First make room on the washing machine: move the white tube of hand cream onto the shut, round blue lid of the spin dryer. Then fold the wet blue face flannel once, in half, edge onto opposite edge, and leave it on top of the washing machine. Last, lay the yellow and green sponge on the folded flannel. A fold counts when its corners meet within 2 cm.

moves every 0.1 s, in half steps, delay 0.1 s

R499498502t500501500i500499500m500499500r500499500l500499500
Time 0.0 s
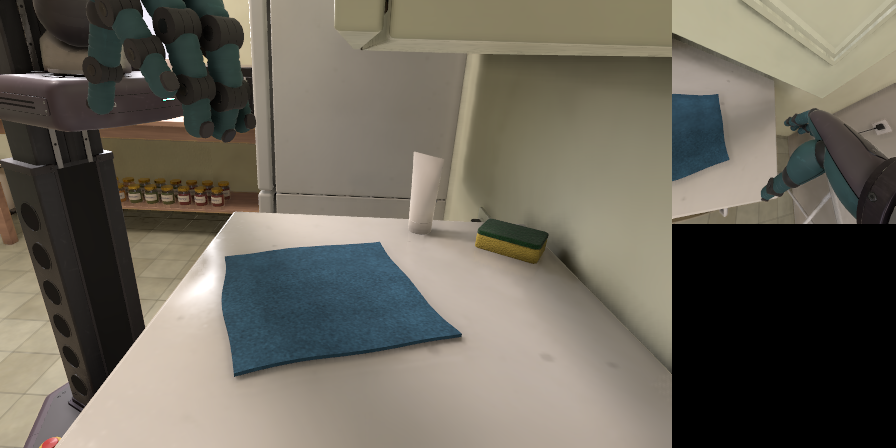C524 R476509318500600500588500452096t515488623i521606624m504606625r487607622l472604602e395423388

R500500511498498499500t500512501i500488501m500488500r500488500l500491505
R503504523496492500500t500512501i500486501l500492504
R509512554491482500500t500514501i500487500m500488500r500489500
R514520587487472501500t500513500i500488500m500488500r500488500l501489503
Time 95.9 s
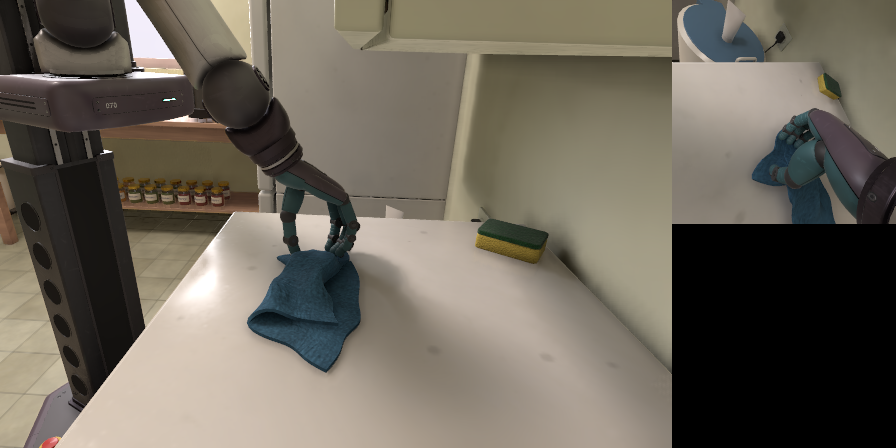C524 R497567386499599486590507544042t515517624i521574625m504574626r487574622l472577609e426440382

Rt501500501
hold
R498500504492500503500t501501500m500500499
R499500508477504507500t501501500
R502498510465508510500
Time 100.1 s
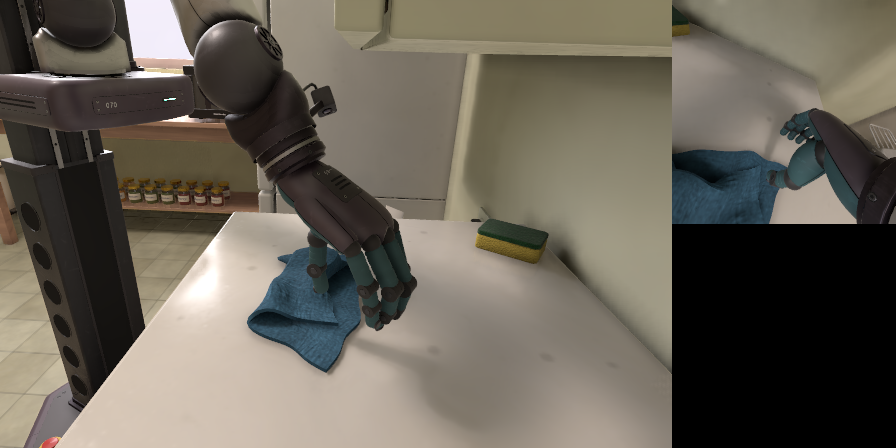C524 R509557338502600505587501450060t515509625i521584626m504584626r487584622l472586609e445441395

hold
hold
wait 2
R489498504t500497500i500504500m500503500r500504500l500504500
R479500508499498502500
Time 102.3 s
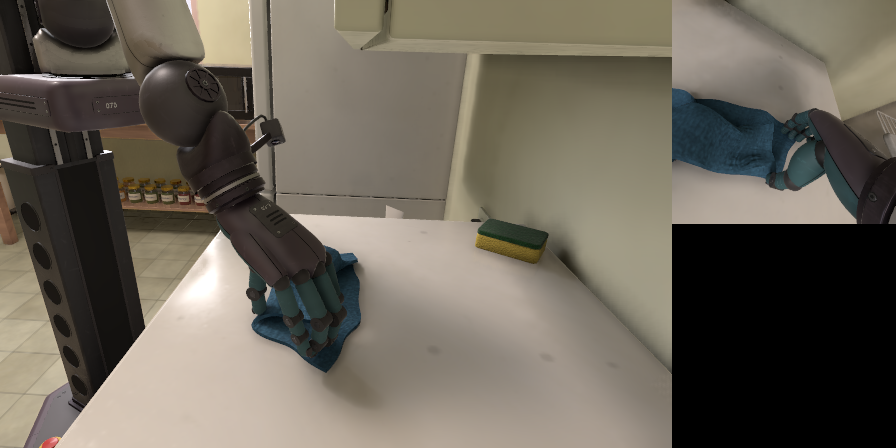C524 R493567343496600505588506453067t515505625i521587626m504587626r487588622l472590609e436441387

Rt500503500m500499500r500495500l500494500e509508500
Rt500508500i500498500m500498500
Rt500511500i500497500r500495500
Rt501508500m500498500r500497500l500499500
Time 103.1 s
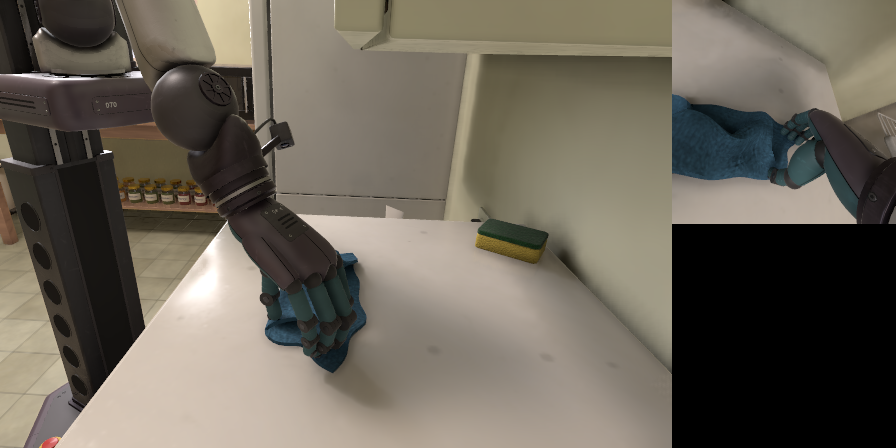C524 R495568342496600504588506453056t515513625i521584626m504583625r487579622l472581609e437442387

Rm500498500r500498500
Rt500502500i500497500m500497500l500499500
Rt501513499i500492499m500494499r500499500
R497504503t502525496i499485498m500491499r500499500l500499500
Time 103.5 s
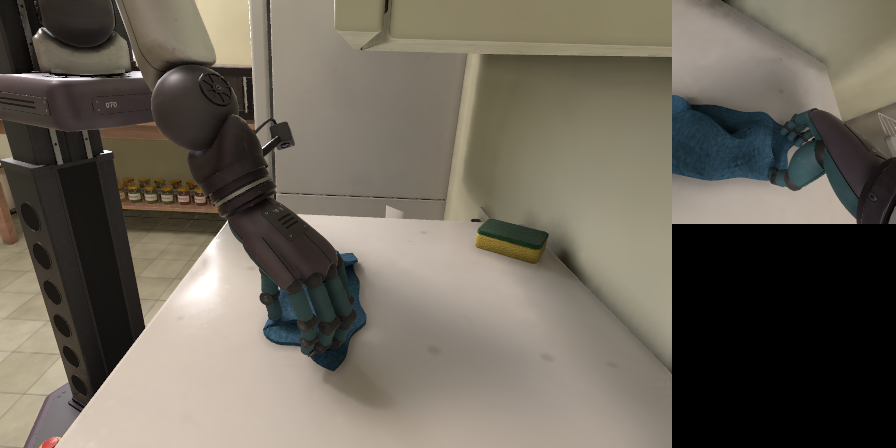C524 R495568342496600504588506453053t515514624i521583626m504581625r487577622l472579609e437442387

Rt503534491i499480497m500487498r500497500l500497500
Rt503530490i500482496m500487498r500494500l500493500
Rt502521492i500486497m500487498r500491500l500491500
Rt500506499m500490499r500490500l500490500
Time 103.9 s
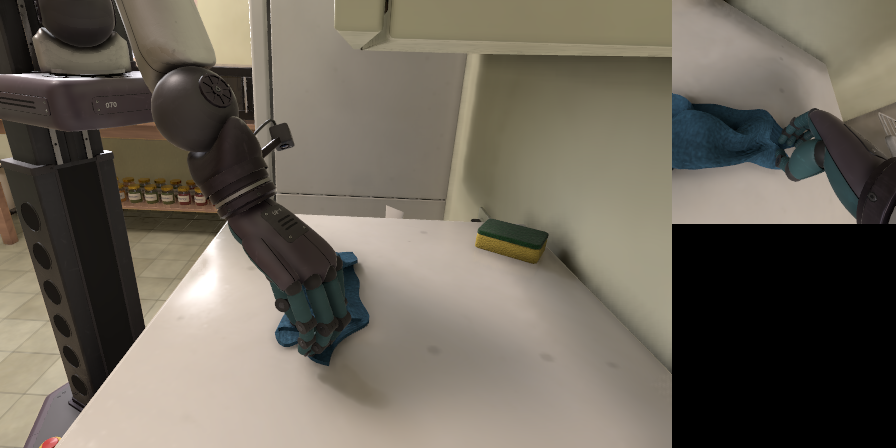C524 R495568342496600505588506453000t518549616i521561622m504568623r487572622l472574609e437442386

Rt497473509i500510503m500504502r500499500l501500500
Rm500509503r500503500
Ri500510503m500510503l500504500
Rt499491502i501507502m500507502
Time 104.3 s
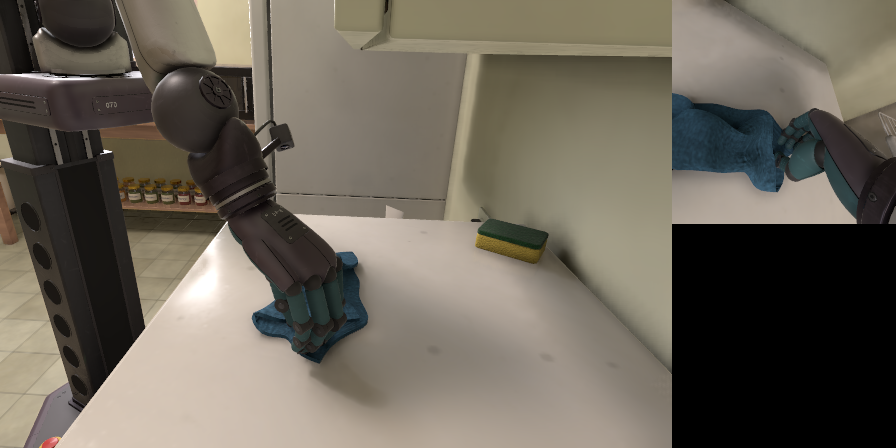C524 R495568343496600505588506453024t515528623i521567624m504568625r487569622l473571609e437442387

Rt500495501
R499500502i501505501
hold
R499500502
Rm500502501
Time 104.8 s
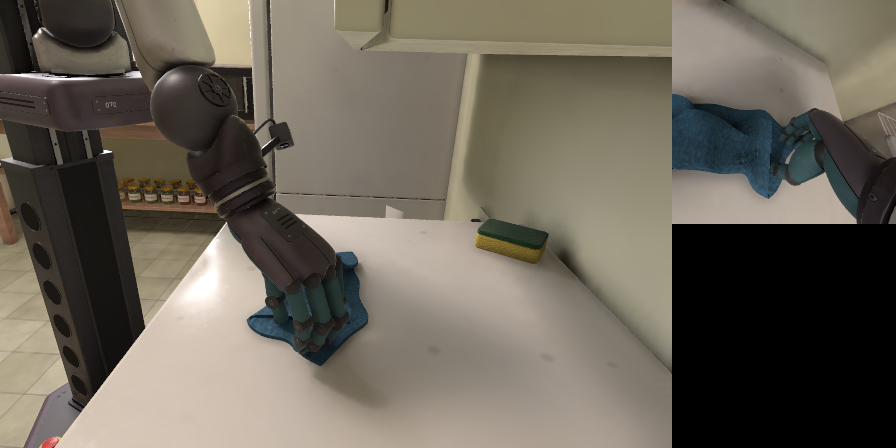C524 R495568342496600504588506453033t515523625i521570626m504572626r487570622l472572609e437442387

hold
R499498502t501496500i500507500m500504501r500503500l500503500
R499490502
R501476503i500507500
R505456513499494497500i500501500m500502500
R514440528497488497500t500502500m500499499r500496500l500496500
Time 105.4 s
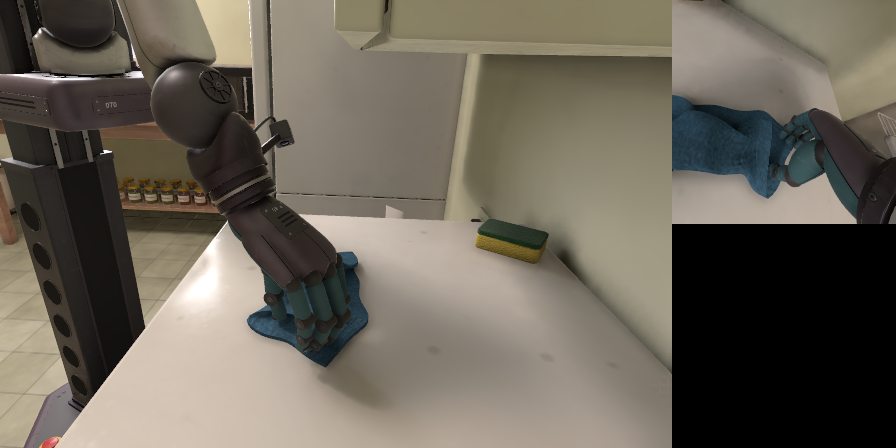C524 R495566342496600505588506453042t515519625i521577625m504575626r487573622l472575609e437440389

R525442551494480493500t500509499i500495500m500496499
R535456568493474490500t500501500i500499500m500499499r500499500l500499500
R536476575493472490500t500507499i500496499m500497499r500498500l500498500e457486483
R533486569495474491500t499497500i500499500m500499500r500503500l500503500
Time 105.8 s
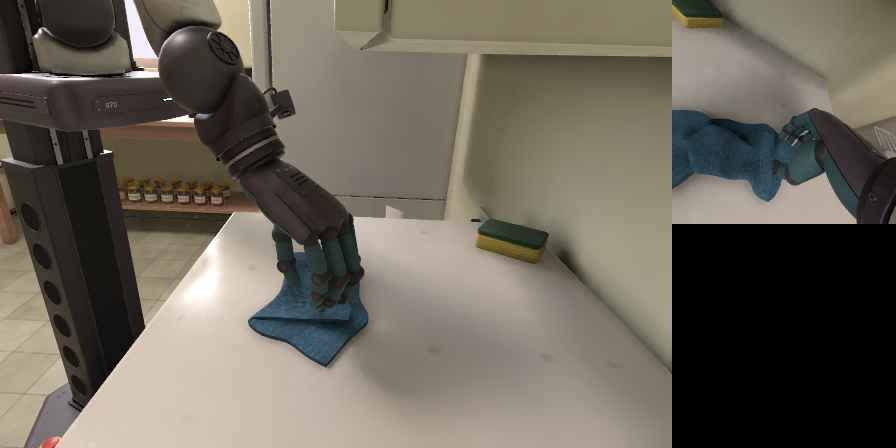C524 R500558350499600501593501463035t515523624i521574625m504573625r487570622l472572609e432434390

R524492554497480492500
R516496538498486495500
R508498521
hold
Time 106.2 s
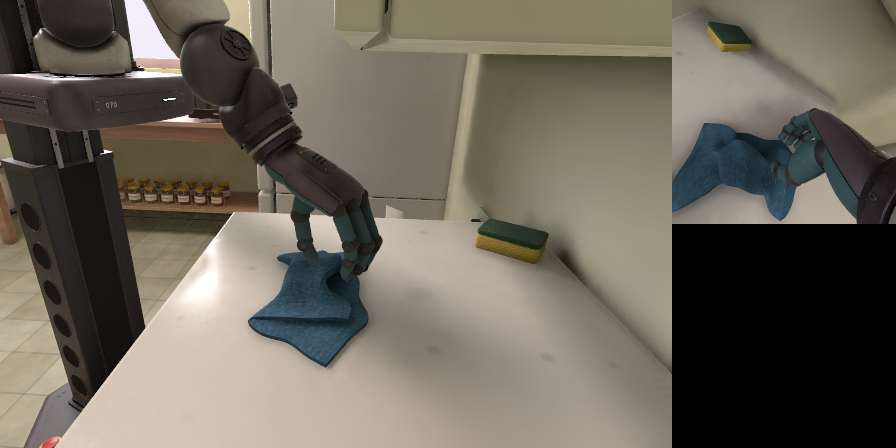C524 R504557358503600499596497473036t515522624i521572625m504572625r487573622l472574609e427435386

hold
hold
hold
R489500500
R477504496
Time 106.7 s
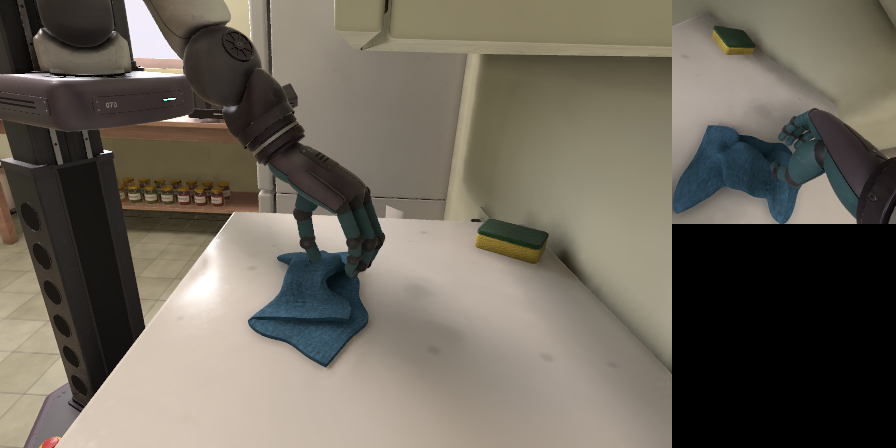C524 R504557359503600499597497474036t515521624i521572625m504572625r487573622l472574609e427435386

R455508489501500503500
R434512481502500505500
R418514477501500507500
R414514477501500507500
